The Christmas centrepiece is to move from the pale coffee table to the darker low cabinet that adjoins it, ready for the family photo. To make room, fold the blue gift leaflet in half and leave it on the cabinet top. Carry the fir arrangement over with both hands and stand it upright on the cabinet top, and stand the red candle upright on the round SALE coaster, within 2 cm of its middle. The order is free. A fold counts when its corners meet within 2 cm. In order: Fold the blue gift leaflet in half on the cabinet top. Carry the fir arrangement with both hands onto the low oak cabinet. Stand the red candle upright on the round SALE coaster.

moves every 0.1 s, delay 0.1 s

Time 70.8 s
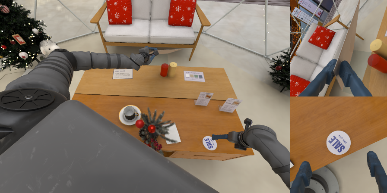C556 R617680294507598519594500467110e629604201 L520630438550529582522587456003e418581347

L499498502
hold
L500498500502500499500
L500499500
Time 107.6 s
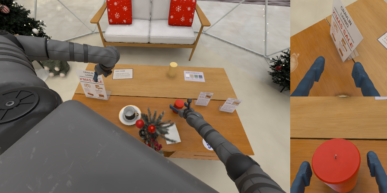C556 R568710372487564576599500517110e585619256 L429642383453584528569514571056e388555334

L507488468502521493500
L506489471502519494500
L506490476502516495500
L504494484501511496500
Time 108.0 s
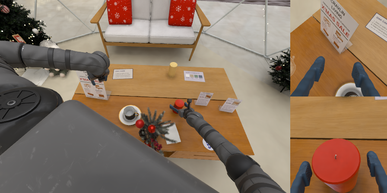C556 R568710372487564576599500517110e585619256 L431638373469586540585506553056e378552321

L502497492
hold
hold
hold
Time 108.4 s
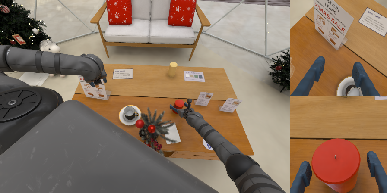C556 R568710372487564576599500517110e585619256 L432637369476586544590503544056e374550315

R500500500500501500460
R500500500500501500460
R499500500500500500460
R500500500500500500460
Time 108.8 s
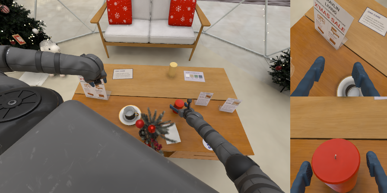C556 R568710372487564576599500516099e585620255 L432637369476587544590503545056e374550315

R500500500500500500472
hold
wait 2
R501494498
R502487496
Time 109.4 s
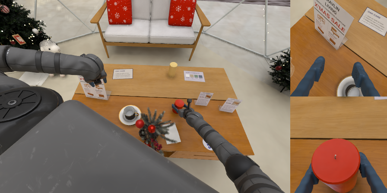C556 R568710372487564576599500517070e585620255 L432637369476587544589503545056e374550315

R505478494
R509473489
R519474476501505500500
R529480462501511500500
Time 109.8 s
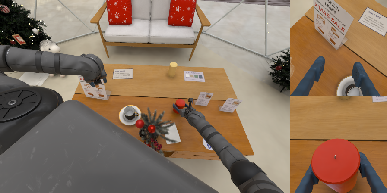C556 R569705370488565575599500516070e590621249 L432637369476587544590503545056e374550315

R539486452501516500500
R545491448501518500500
R546493446501519500500e497519435
R546495445501519500500e494515438
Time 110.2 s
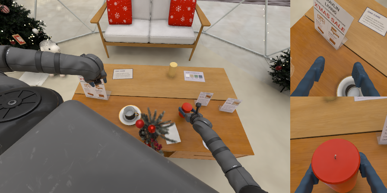C556 R579700356498565576600500502070e593629229 L432637369476587544590503544056e374550315

R545495445501518499500
R543496445500518500500
R543496445500518500500
R542497446500518500500
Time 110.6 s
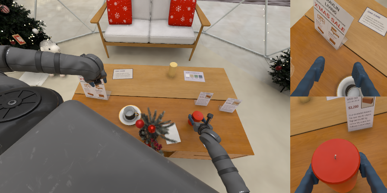C556 R594699338514564575598500482070e591633209 L432637369476587544590503544056e374550315

R540500448500516500500
R538503451500514499500
R533508457
R528511462500505500500
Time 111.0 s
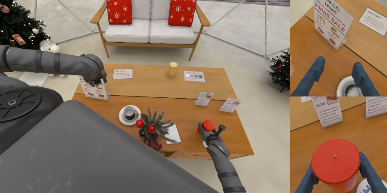C556 R608698321527565571593500464070e587634194 L432637369476587544590503545056e374550315

R525514467e511491477
R522516469500501500500e512491480
R518516475
R513516481
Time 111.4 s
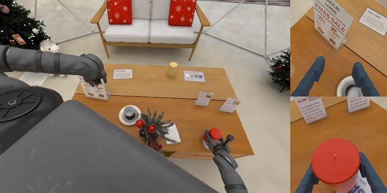C556 R617703310531564570592500460070e589632186 L432637369476587544589503545056e374550315

R509514488
R504512494
R501510497
R500508499
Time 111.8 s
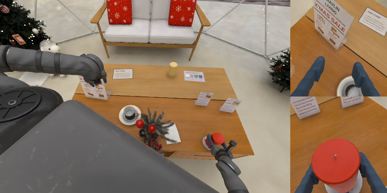C556 R620708305531564570592500460070e590631184 L432637369476587544589503545056e374550315

R500505500
hold
hold
hold
R500499500
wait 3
R500500500500500500540
hold
hold
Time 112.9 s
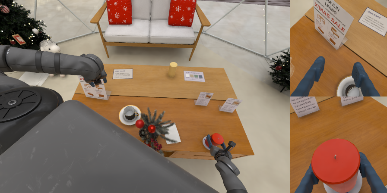C556 R620710304531564570592500460070e589631184 L432637369476587544589503545056e374550315

hold
hold
hold
R499499498
R497496493
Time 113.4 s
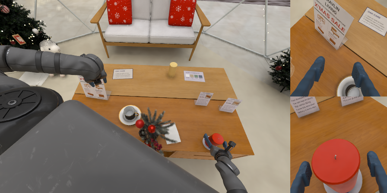C556 R620710305531564570592500460111e589631184 L432637369476587544589503545056e374550315

R494491487
R491484480
R490479476
R490475475
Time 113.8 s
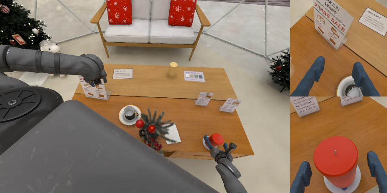C556 R619707301531564570592500460111e589630180 L432637369476587544589503545056e374550315

R492471476498500501500
R494465477493501503500
R497460479488502506500
R500455481483503508500
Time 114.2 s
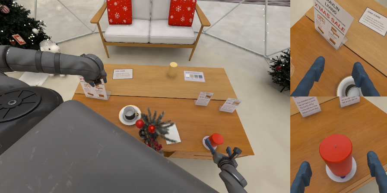C556 R616698293531566568591500459111e591626170 L432637369476587544589503545056e374550315

R500455483482503509500e539479504
R501459486483503508500
R500468489486502507500
R500480494
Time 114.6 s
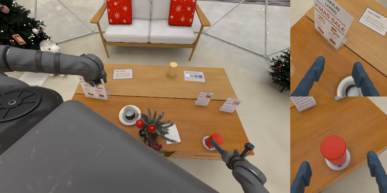C556 R616684287526580554590500456111e602619169 L432637369476587544589503545056e374550315

R501490497
hold
hold
hold
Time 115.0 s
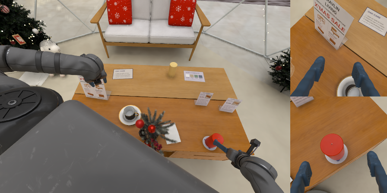C556 R616679285524585548589500455111e606618171 L432637369476587544589503545056e374550315

hold
hold
hold
hold
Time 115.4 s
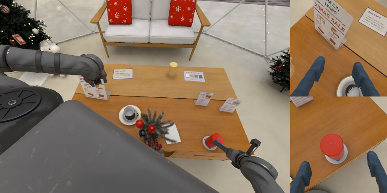C556 R616679285524585548589500455111e606617171 L432637369476587544589503545056e374550315

hold
hold
hold
hold
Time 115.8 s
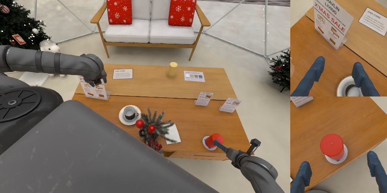C556 R616679285524585548589500455111e606617171 L432637369476587544589503545056e374550315

done
